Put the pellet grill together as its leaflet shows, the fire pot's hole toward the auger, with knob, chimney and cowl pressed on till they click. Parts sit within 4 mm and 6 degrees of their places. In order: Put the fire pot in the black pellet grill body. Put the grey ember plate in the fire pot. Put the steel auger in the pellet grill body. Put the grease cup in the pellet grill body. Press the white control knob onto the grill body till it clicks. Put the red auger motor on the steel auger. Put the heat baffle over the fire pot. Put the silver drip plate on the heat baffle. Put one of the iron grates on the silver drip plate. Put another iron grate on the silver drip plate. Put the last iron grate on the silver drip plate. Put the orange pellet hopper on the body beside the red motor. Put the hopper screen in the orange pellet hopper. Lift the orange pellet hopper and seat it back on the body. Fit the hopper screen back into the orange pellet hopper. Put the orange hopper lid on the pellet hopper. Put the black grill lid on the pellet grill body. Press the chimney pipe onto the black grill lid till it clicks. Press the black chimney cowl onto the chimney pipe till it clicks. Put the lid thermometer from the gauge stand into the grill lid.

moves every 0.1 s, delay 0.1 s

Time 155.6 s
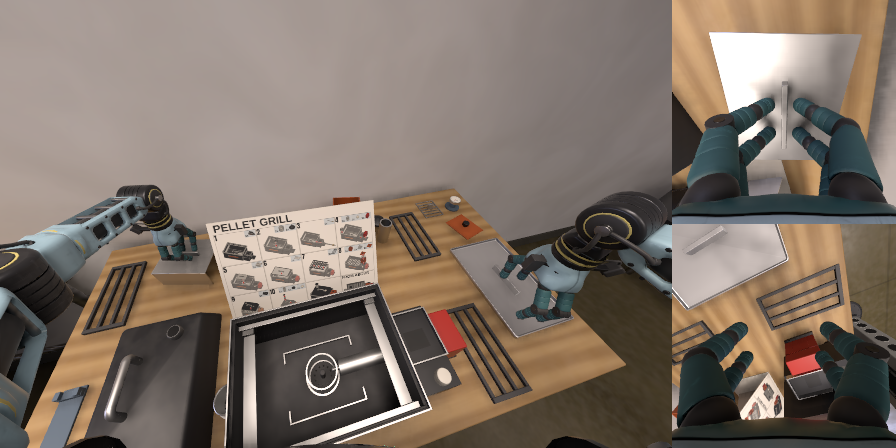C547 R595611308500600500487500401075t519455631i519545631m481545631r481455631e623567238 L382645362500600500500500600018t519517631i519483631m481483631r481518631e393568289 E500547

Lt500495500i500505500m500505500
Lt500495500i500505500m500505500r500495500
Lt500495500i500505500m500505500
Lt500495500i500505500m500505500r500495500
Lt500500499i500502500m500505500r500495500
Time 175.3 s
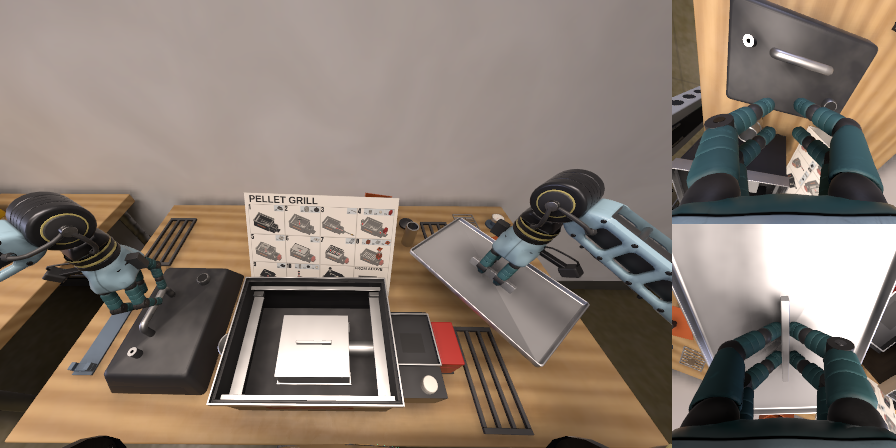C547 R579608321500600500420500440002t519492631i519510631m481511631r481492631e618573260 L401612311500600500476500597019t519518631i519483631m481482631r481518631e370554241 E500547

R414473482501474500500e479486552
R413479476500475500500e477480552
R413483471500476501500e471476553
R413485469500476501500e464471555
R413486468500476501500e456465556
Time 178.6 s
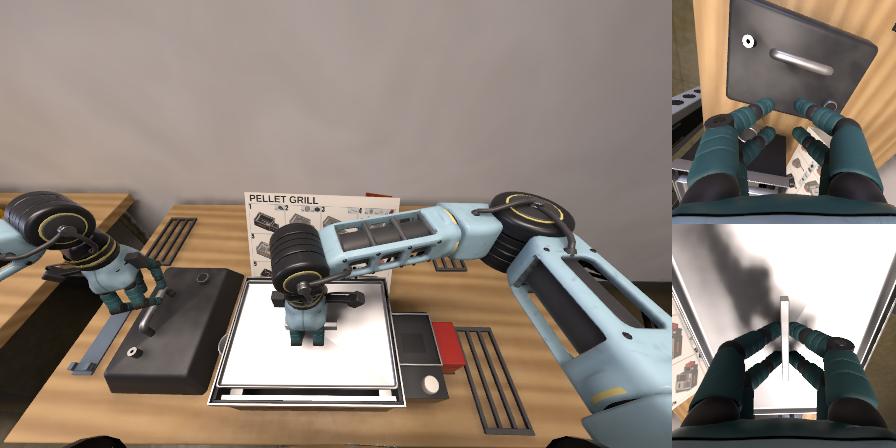C547 R486614295499600499497499400002t519492631i519510631m481511631r481492631e562561306 L401611310500600500476500597019t519518631i519483631m481482631r481518631e370554240 E500547

R501506499
R501506499
R501507499
R501507499
R501507499
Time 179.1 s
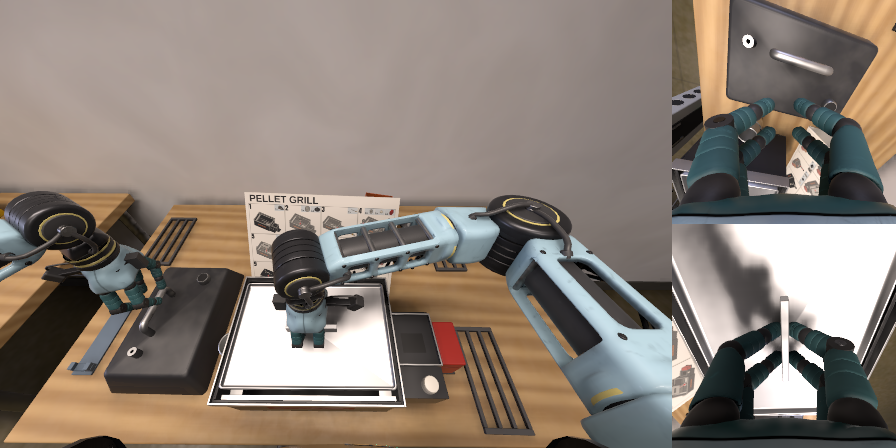C547 R486617295499600499497499400002t519492631i519510631m481511631r481492631e562562306 L401611310500600500476500597019t519518631i519483631m481482631r481518631e370554240 E500547

R501506499
R501506499
R501506499
R501506499
R501506499
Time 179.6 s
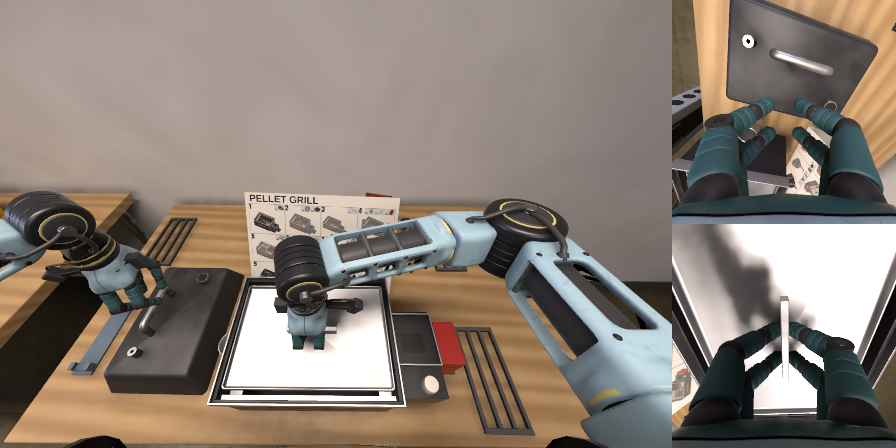C547 R486620295499600499497499400002t519492631i519510631m481511631r481492631e562563306 L401611310500600500476500597019t519518631i519483631m481482631r481518631e370554240 E500547

R501506499
R501507499
R501507499
R501507498
R501506498
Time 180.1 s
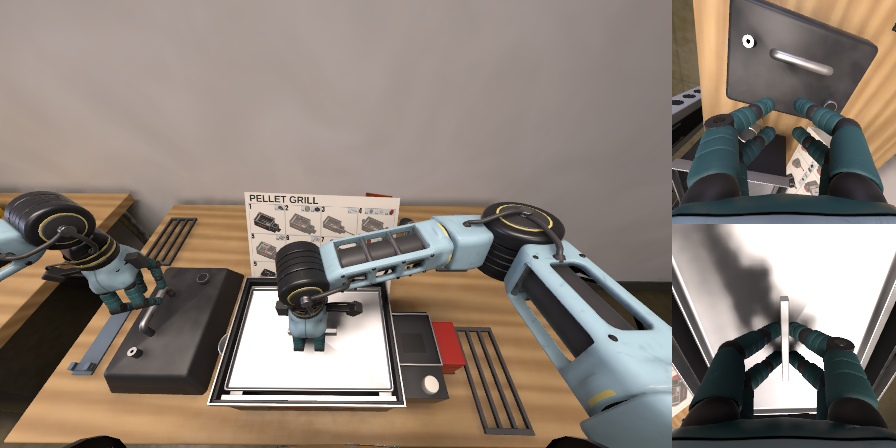C547 R486623295499600499497499400002t519492631i519510631m481511631r481492631e562565306 L401611310500600500476500597019t519518631i519483631m481482631r481518631e370554240 E500547

R501506499
R501506499
R501506499
hold
hold
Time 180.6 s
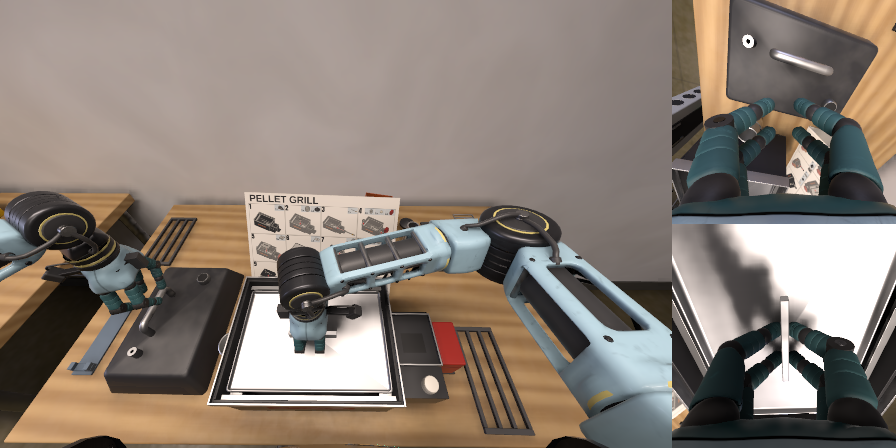C547 R486626295499600499497499400002t519492631i519510631m481511631r481492631e562566305 L401611310500600500476500597019t519518631i519483631m481482631r481518631e370554240 E500547

hold
R501499499
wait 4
R502498499
hold
hold
hold
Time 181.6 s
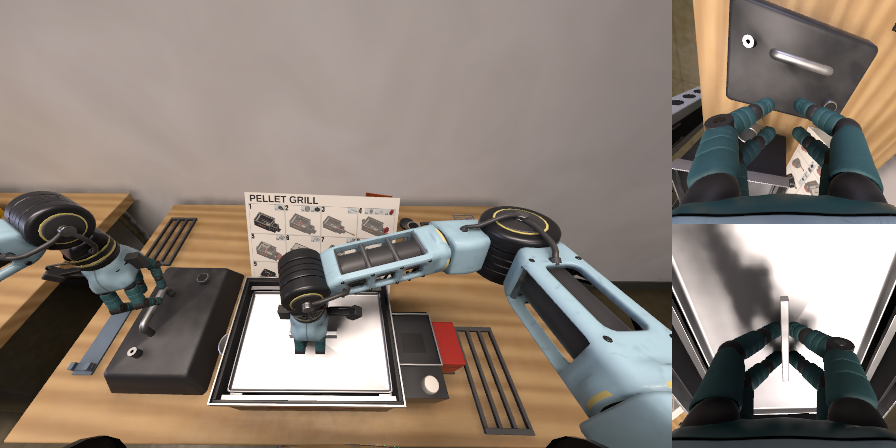C547 R486626295499600499497499400002t519492631i519510631m481511631r481492631e562566305 L401611310500600500476500597019t519518631i519483631m481482631r481518631e370554240 E500547

hold
R501499499t500513494
R501500498499499500500
R501502497498499500500
R501504497
R501505498
R501505499
R501505499
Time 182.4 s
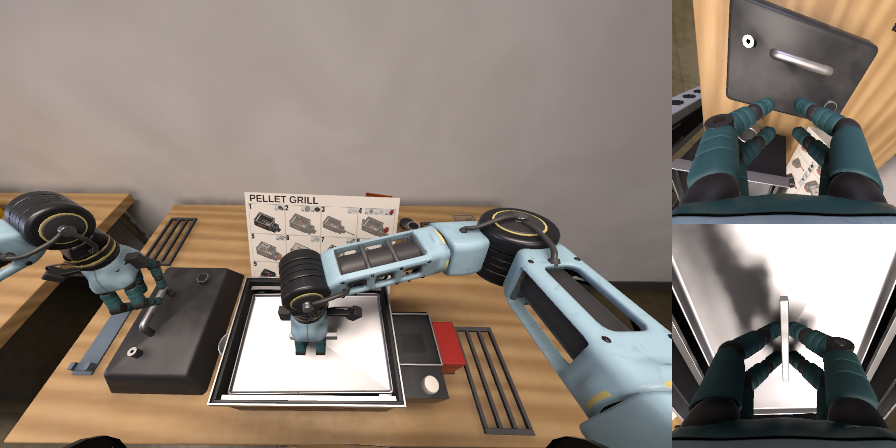C547 R486628294499600497498497400002t519492631i519510631m481510631r481492631e562567305 L401611310500600500476500597019t519518631i519483631m481482631r481518631e370554240 E500547

R501505499
R501498499
hold
hold
hold
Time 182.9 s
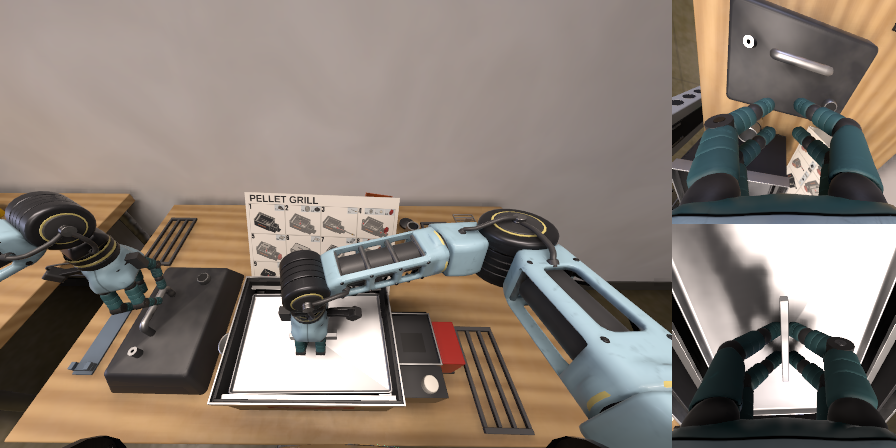C547 R486628294499600497498497400002t519492631i519510631m481510630r481492631e562567305 L401611311501600500476501597019t519518631i519483631m481482631r481518631e370554241 E500547

hold
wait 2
R501497499
R501496499
R501495499
R501494499
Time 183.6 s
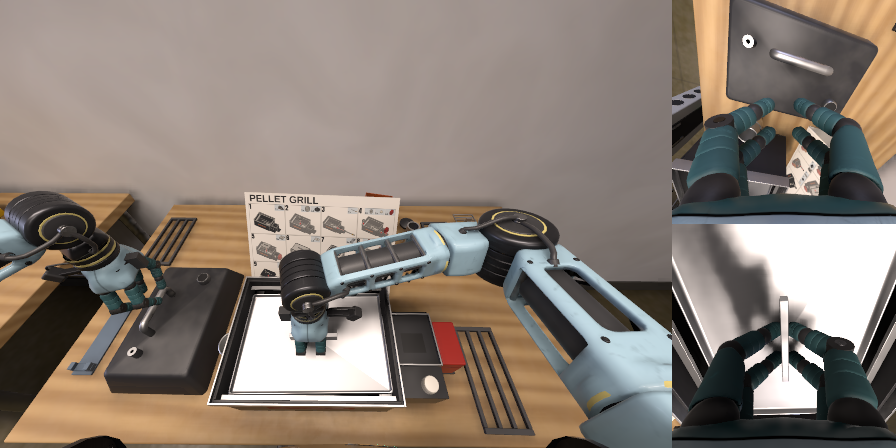C547 R486628294499600497498497400002t519492631i519510631m481510630r481492631e562567305 L401611310500600500476500597019t519518631i519483631m481482631r481518631e370554240 E500547

R501494499
hold
hold
hold
hold
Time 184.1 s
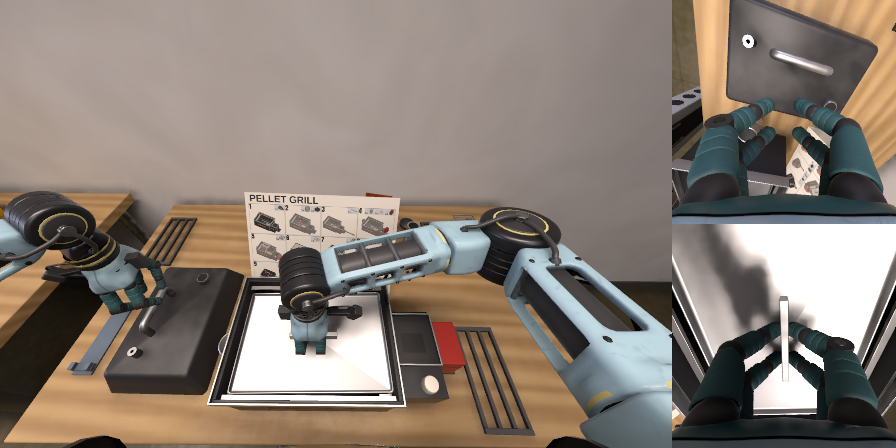C547 R486626294499600497498497400002t519492631i519510631m481510630r481492631e563566305 L401611310500600500476500597019t519518631i519483631m481482631r481518631e370554240 E500547

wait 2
R500500498
R500501498
R500503498
R501504499
R501505499
R501505499
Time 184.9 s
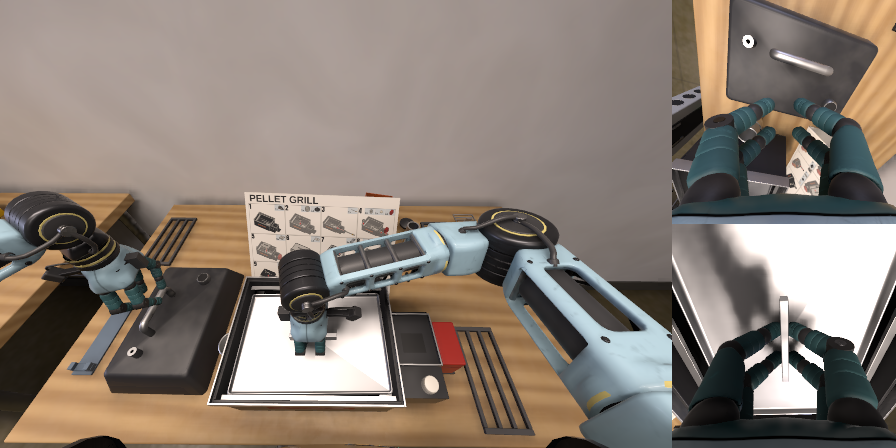C547 R486628294499600497498497400002t519492631i519510631m481510630r481492631e562567305 L401611310500600500476500597019t519518631i519483631m481482631r481518631e370554240 E500547

R501505499
R501505499
R501505499
R501498499
R501498499
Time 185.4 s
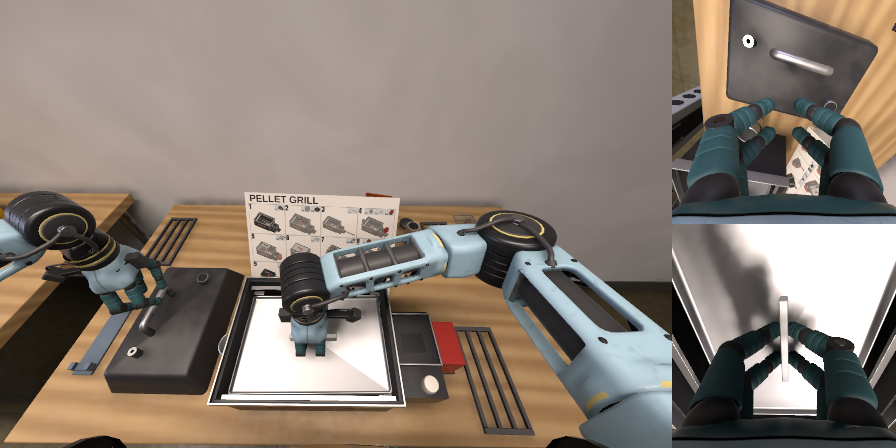C547 R486630294499600497498497400002t519491631i519509630m481510630r481492631e562568305 L401611311500600500476500597019t519518631i519483631m481482631r481518631e370554241 E500547

hold
hold
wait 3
R501497499
R501495499
R501493499
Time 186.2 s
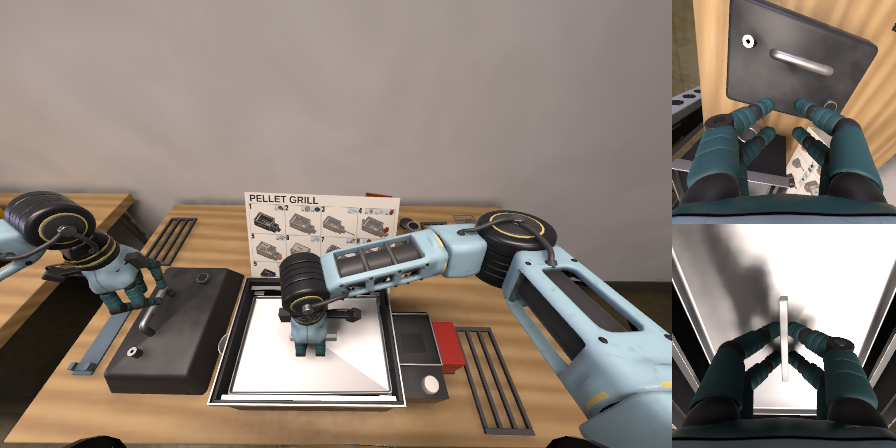C547 R486629294499600497498497400002t519491631i519510630m481510630r481492631e562568305 L401611310500600500476500597019t519518631i519483631m481482631r481518631e370554240 E500547

R501491499
R501491499
R501492499
hold
hold
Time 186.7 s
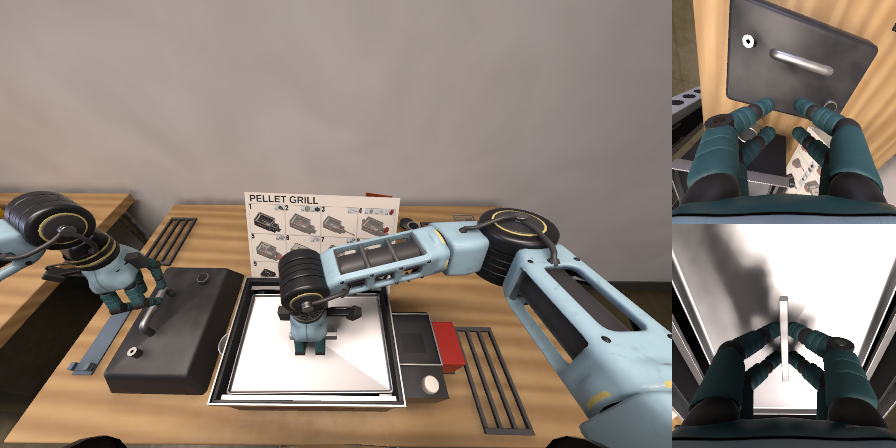C547 R486627294499600497498497400002t519491631i519510630m481510630r481492631e562567305 L401611310500600500476500597019t519518631i519483631m481482631r481518631e370554240 E500547

hold
hold
R501499498501501500500
R501500498503501500500
R501502498504501500500
R501503498
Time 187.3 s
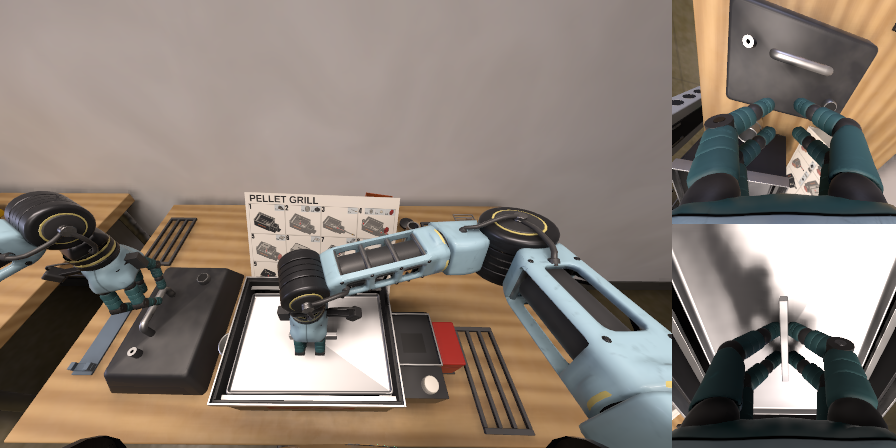C547 R486627294499600499497499400002t519491631i519510630m481510630r481492631e562566305 L401611310500600500476500597019t519518631i519483631m481482631r481518631e370554240 E500547

R501504498
R501505498
R501505499
R501505499
R501505499
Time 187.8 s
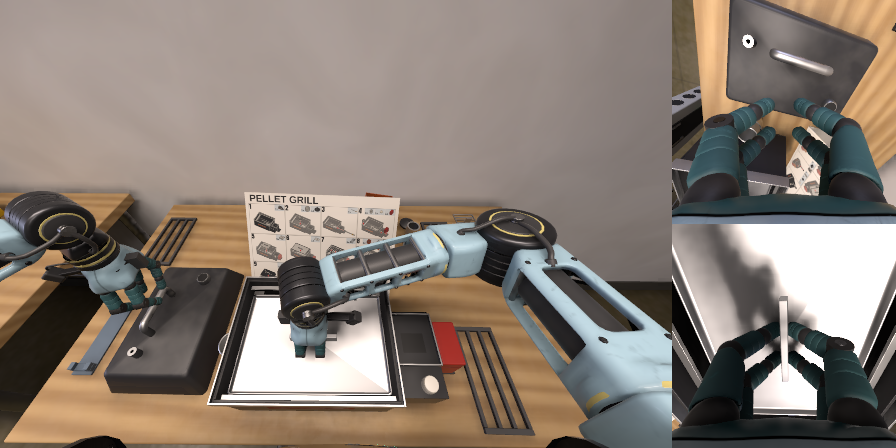C547 R486629294499600501497501400002t519491631i519509630m481510630r481492631e562567305 L401611310500600500476500597019t519518631i519483631m481482631r481518631e370554240 E500547

R501505499
R501498499t500514493i500476486m500478488r500523486
hold
hold
hold
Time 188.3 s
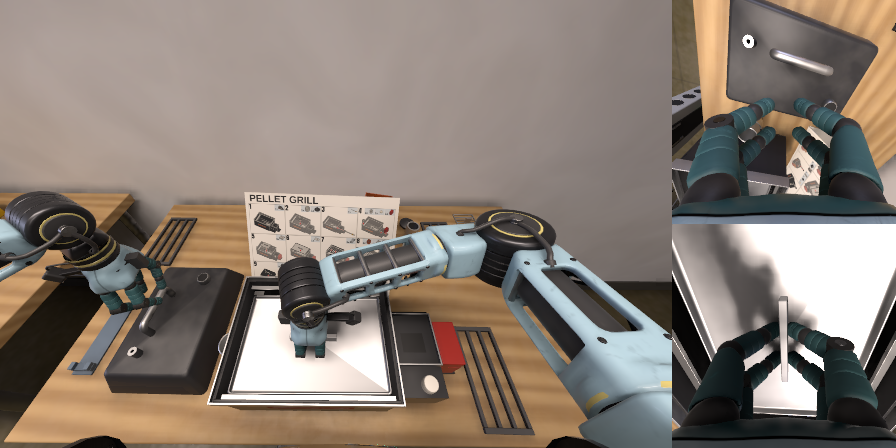C547 R486629294499600501497501400002t519491631i519509630m481510630r481492631e562567305 L401611310501600500476501597019t519518631i519483631m481482631r481518631e370554240 E500547

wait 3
R501499500
hold
R501499501
R501500501
R501501500
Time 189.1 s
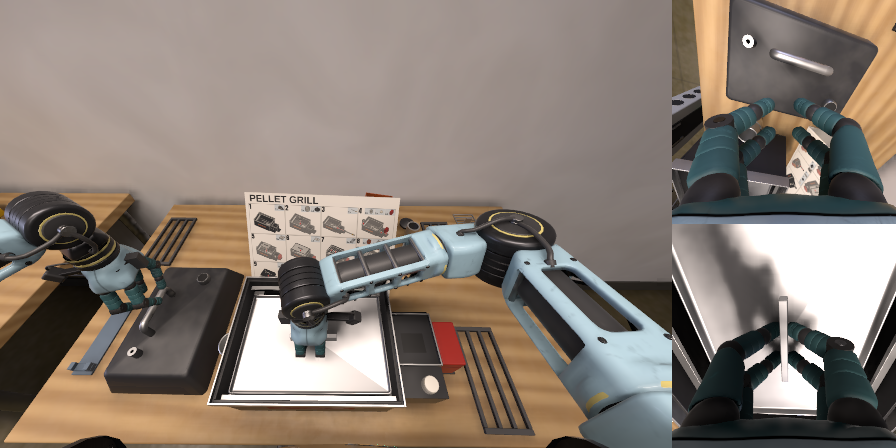C547 R486630294499600501497501400002t519491631i519509630m481510630r481492631e562567305 L401611310500600500476500597019t519518631i519483631m481482631r481518631e370554240 E500547

R501502500
R501502499
R501502499
R501502499
hold
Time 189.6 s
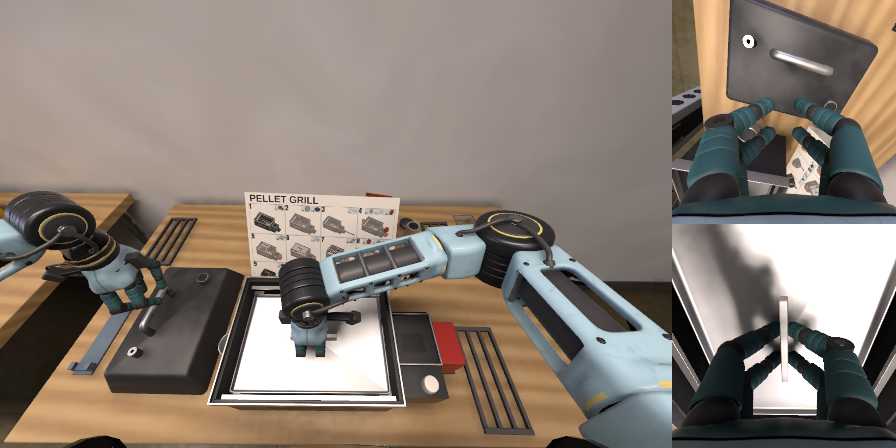C547 R486631295499600501497501400002t519491631i519509630m481510630r481492631e562568305 L401611310500600500476500597019t519518631i519483631m481482631r481518631e370554241 E500547

hold
R501498499m500479489r500524486
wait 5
R501500499t500511495i500482490m500483492r500518490
Rt500504499i500494498m500494498r500506498
Rt500499500i500501500m500501500r500499500
Rt500497500i500503500m500503500r500497500
Rt500495500i500505500m500505500r500495500
Rt500491500i500508500m500508500r500491500
Rt500493500i500505500m500506500r500493500
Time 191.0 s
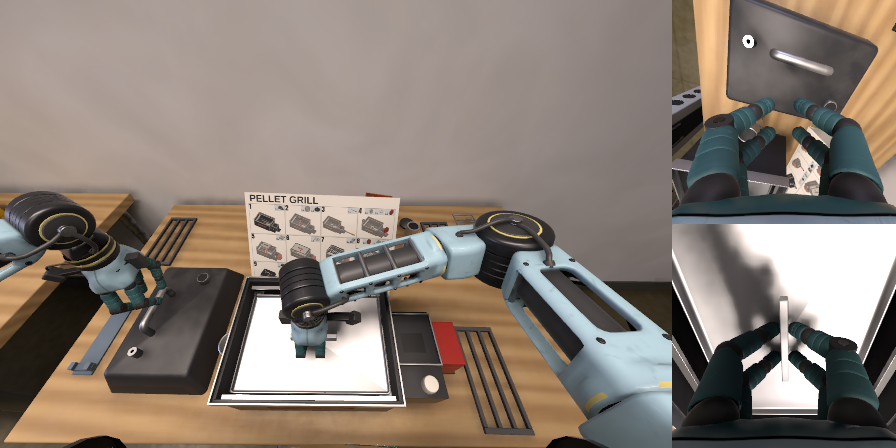C547 R486631295499600501497501400011t519487631i519514631m481514631r481488631e562568305 L401611310500600500476500597019t519518631i519483631m481482631r481518631e370554241 E500547

Rt500497500m500502500
L501499498
R501498499 L501499492
R501494499 L501499485
R501483499 L500499479
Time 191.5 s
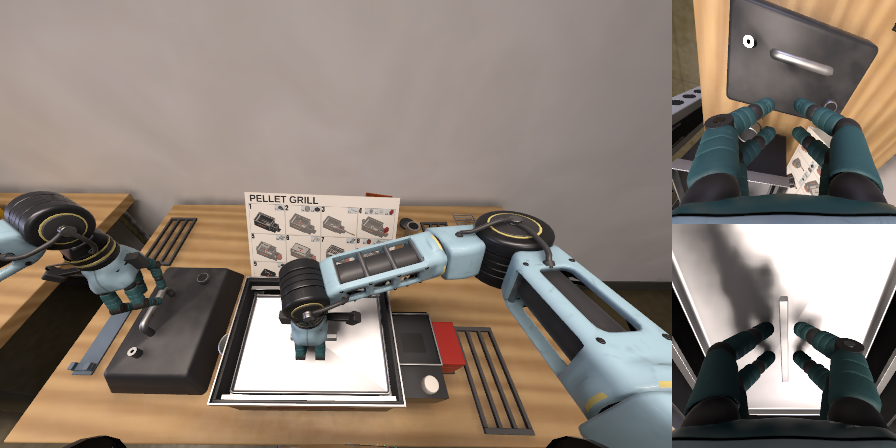C547 R486631294499600501497501400020t519482631i519518631m481518631r481482631e562568305 L401611310500600500476500597019t519518631i519483631m481482631r481518631e370554239 E500547

R501471499 L500499477
R501460499 L500499481
R501454499
R501461499 L501499494500500501500
R501472500
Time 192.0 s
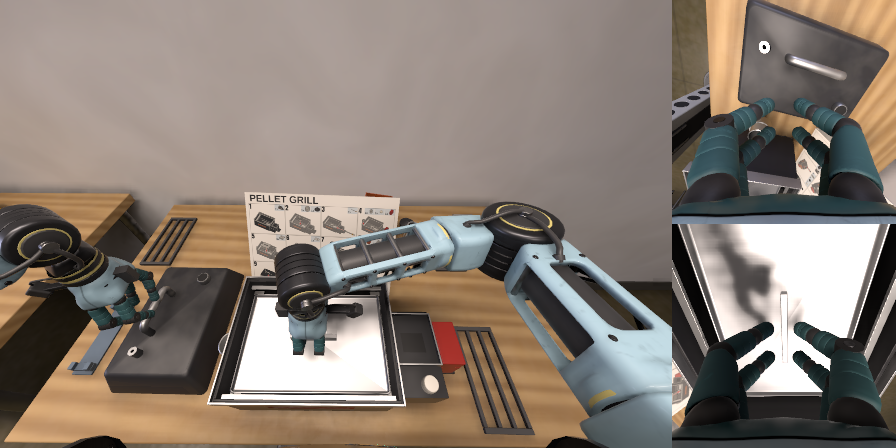C547 R486619295499600501497501400020t519482631i519518631m481518631r481482631e562562306 L401611303500600500476500597019t519518631i519483631m481482631r481518631e371555233 E500547

R501484499
R501492499 L501499499500500500500
hold
hold
hold
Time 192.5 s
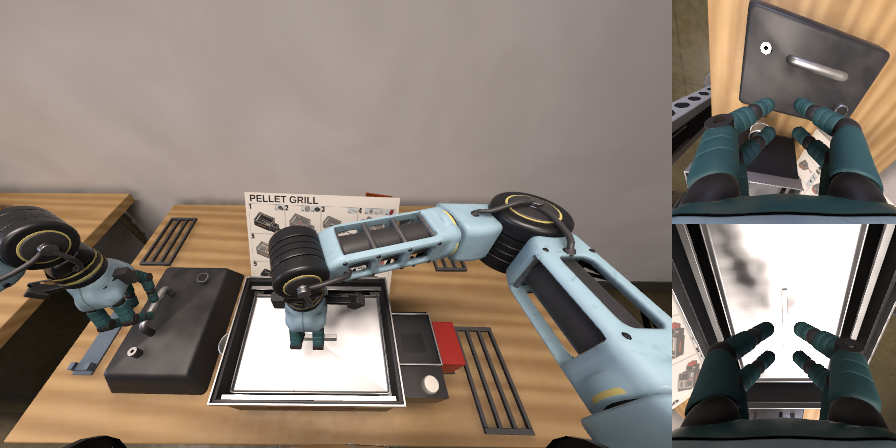C547 R486613295499600501497501400020t519482631i519518631m481518631r481482631e562560306 L401611303500600500476500597019t519518631i519483631m481482631r481518631e371555233 E500547

hold
hold
L502499499
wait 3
B500500499
B500504492
B501511480
B501520464
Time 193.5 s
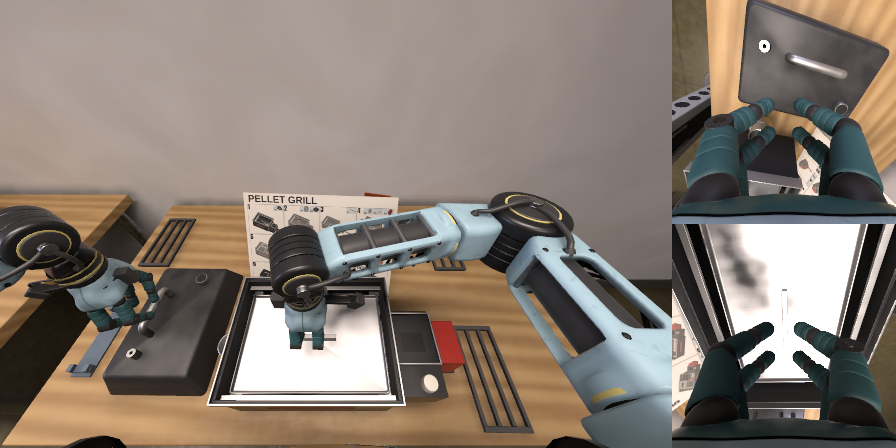C547 R486613295499600501497501400020t519482631i519518631m481518631r481482631e561560307 L401611303500600500476500597019t519518631i519483631m481482631r481518631e370555233 E500547

B502527450
B503534439
B504538431
L501500500 B504541425
B505542422
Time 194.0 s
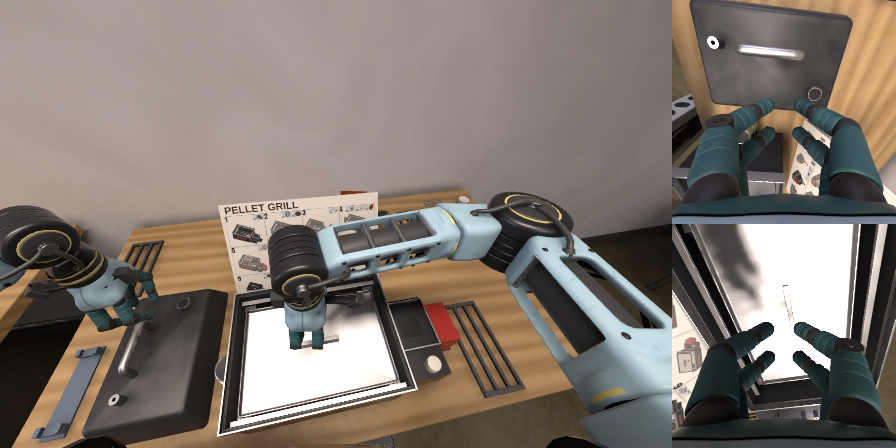C547 R486613295499600501497501400020t519482631i519518631m481518631r481482631e562560307 L401611303500600500476500597019t519518631i519483631m481482631r481518631e371555233 E500547

B505542423
B504539428
B503534436
B503529447
R503499499500500500500 B502522460
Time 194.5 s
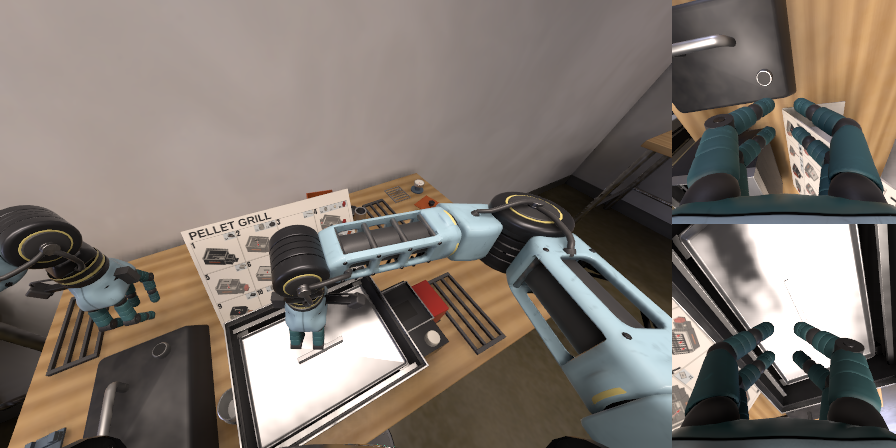C547 R486613295499600501497501400020t519482631i519518631m481518631r481482631e563560306 L402611303500600500476500597019t519518631i519483631m481482631r481518631e371555233 E500547

B501514475
B500505489
hold
R502500498
hold
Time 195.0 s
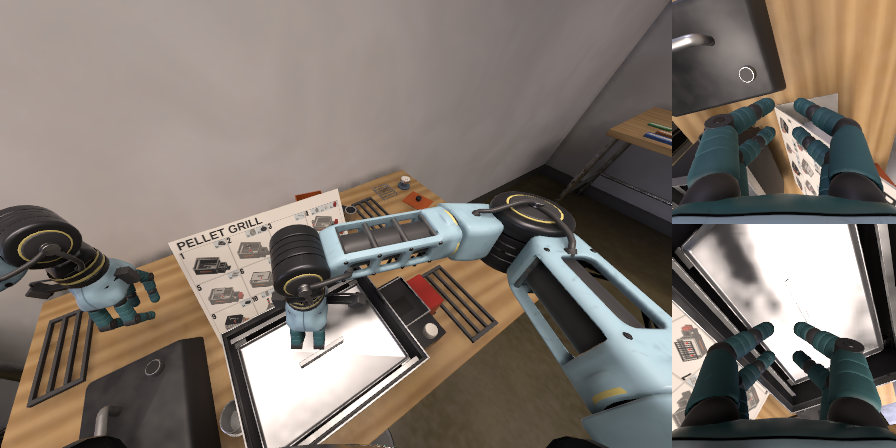C547 R486613295499600501497501400020t519482631i519518631m481518631r481482631e562560306 L401611303500600500476500597019t519518631i519483631m481482631r481518631e370555233 E500547

hold
hold
hold
hold
Rt500499500i500501500m500501500r500499500
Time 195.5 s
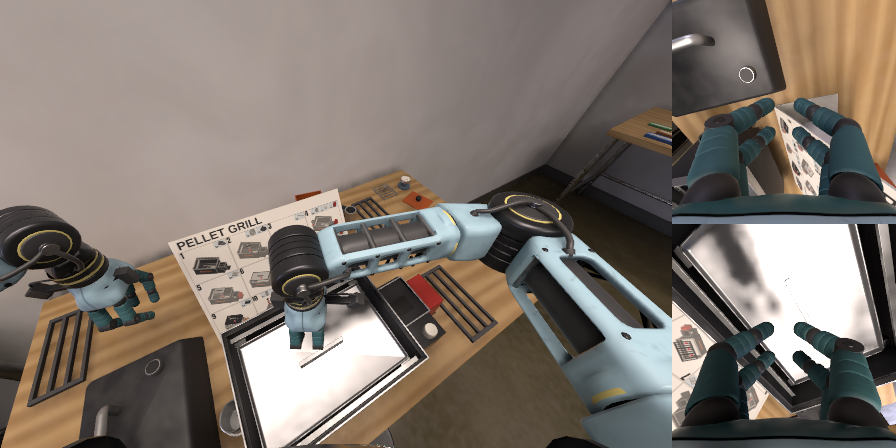C547 R486613295500600501497501400020t519482631i519518631m481518631r481482631e562560306 L401611303500600500476500597019t519518631i519483631m481482631r481518631e371555233 E500547

R502498499t500487500i500513500m500513500r500488500
R503495500500498500500
R511491503500494500500r500490500
R521488506500488500500
R538488512500479500500m500502500
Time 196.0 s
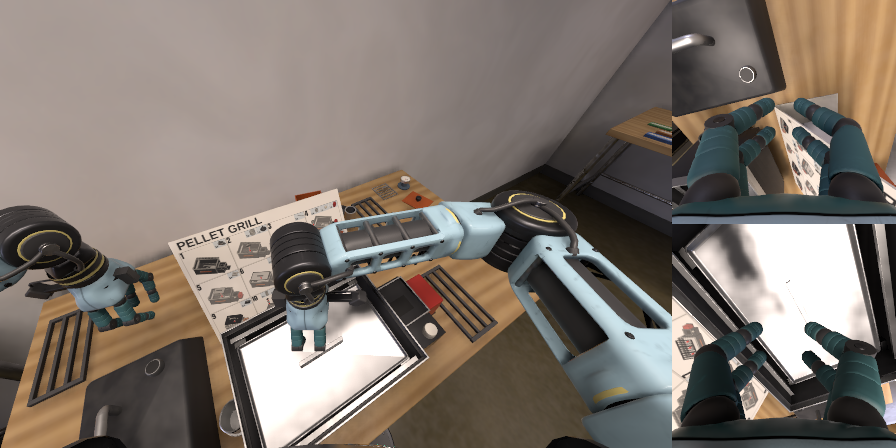C547 R488611295499600501502501400045t519470631i519530631m481530631r481470631e565559306 L401611303500600500476500597019t519518631i519483631m481482631r481518631e371555233 E500547

R553489517500470500500
R566493522500462500500
R574497525500456499500
R579500527500453499500
R581501527500452499500
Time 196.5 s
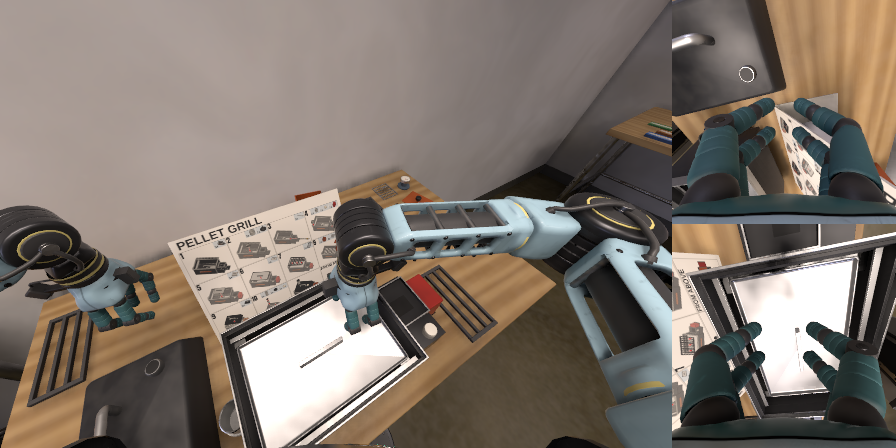C547 R511609304499600501547501412045t519469631i519531631m481531631r481469631e588557299 L401611303500600500476500597019t519518631i519483631m481482631r481518631e370555233 E500547

R581504527500452499500
R581508527500452499500
R581514527500452499500
R581520527500453499500
R581525526500453499500
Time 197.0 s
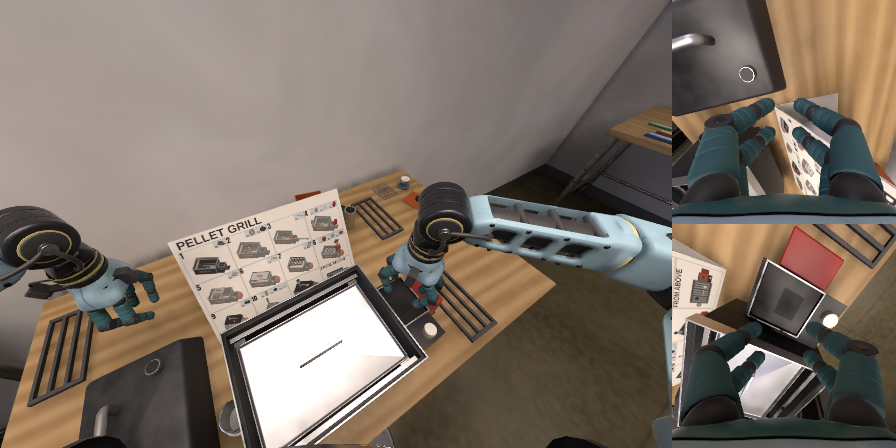C547 R541612314498600500590501456046t519469631i519531631m481531631r481469631e610557281 L401611303500600500476500597019t519518631i519483631m481482631r481518631e370555233 E500547

R581529526501453498500
R581531526501453499500
R580533526501453499500
R576536525501456499500
R570540523501459499500
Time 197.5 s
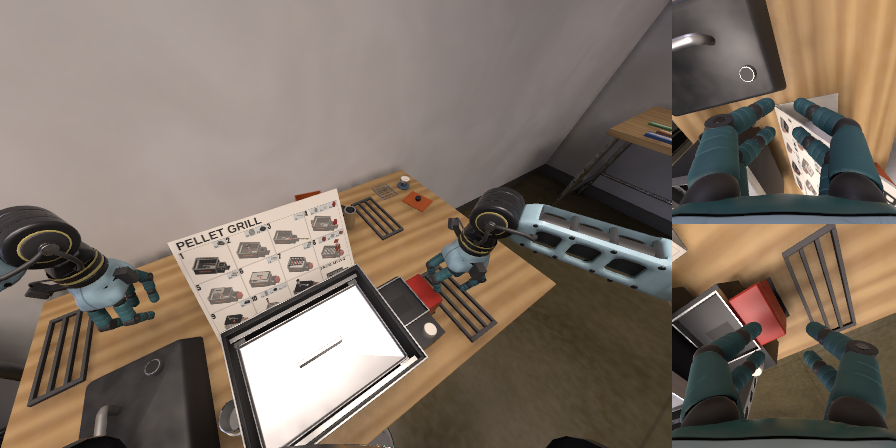C547 R570624324499600499599501515046t519469631i519531631m481531631r481469631e619558266 L401611303500600500476500597019t519518631i519483631m481482631r481518631e370555233 E500547

R557549519501467499500e502506494
R544556514501474499500e498509502
R528557508501484499500
R515553504
R507540501
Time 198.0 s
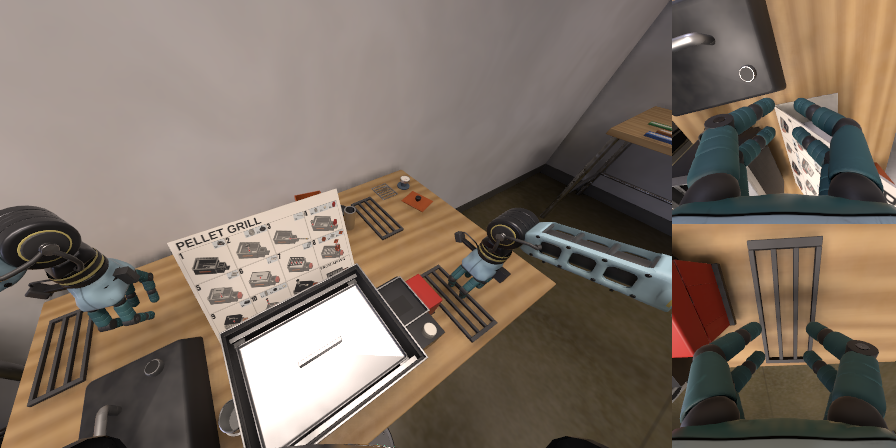C547 R587644329499600499589501546046t519469631i519531631m481531631r481469631e619561266 L401611303500600500476500597019t519518631i519483631m481482631r481518631e370555233 E500547

R502527500
hold
hold
hold
hold
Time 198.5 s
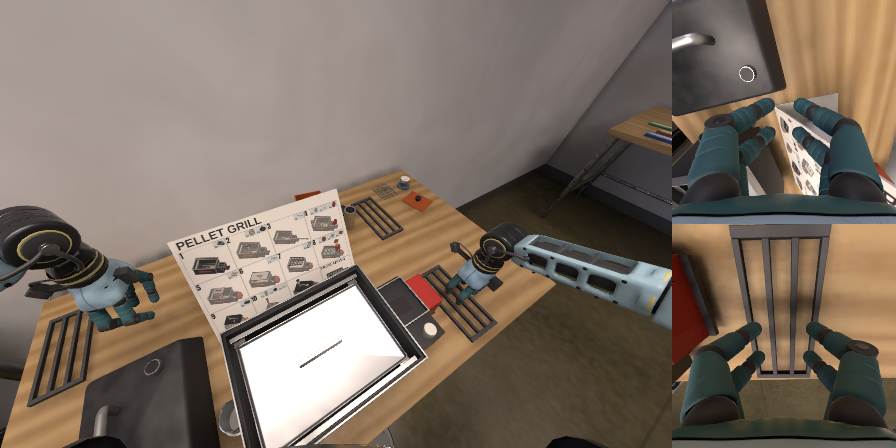C547 R587650329500600499588501547046t519469631i519531631m481531631r481469631e618563267 L401611303500600500476500597019t519518631i519483631m481482631r481518631e370555233 E500547

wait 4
R499500500
hold
hold
hold
R500499499
hold
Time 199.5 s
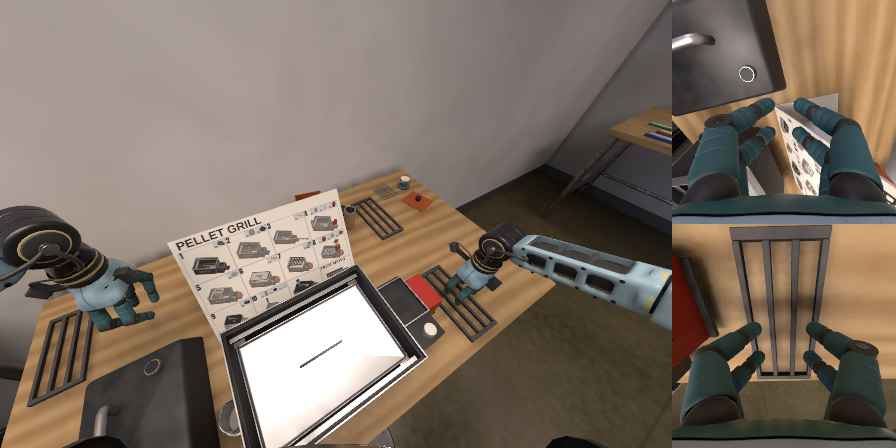C547 R587651330500600500588500547046t519469631i519531631m481531631r481469631e618564267 L401611303500600500476500597019t519518631i519483631m481482631r481518631e370555233 E500547

hold
R500502499
R500506499501499500500
R499514499
R498522498
R498526498
R498527498
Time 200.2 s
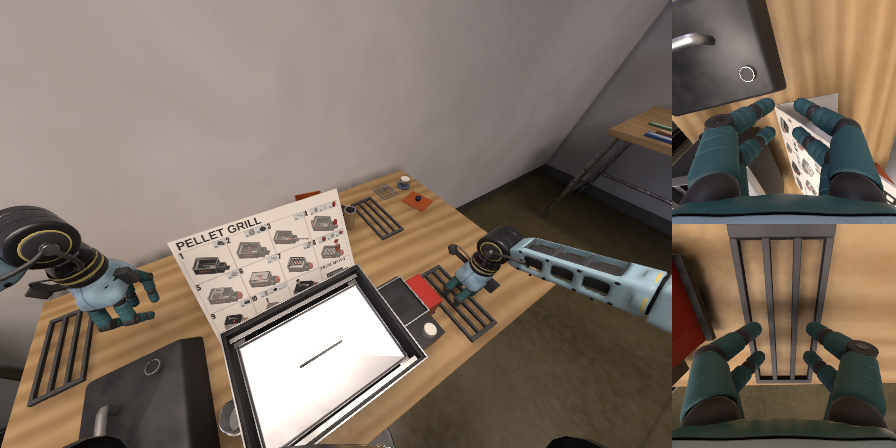C547 R587655330500600500588500548046t519469631i519531631m481531631r481469631e617566269 L401611303500600500476500597019t519518631i519483631m481482631r481518631e370555233 E500547

R499520499
R500513499
R500506499
hold
hold
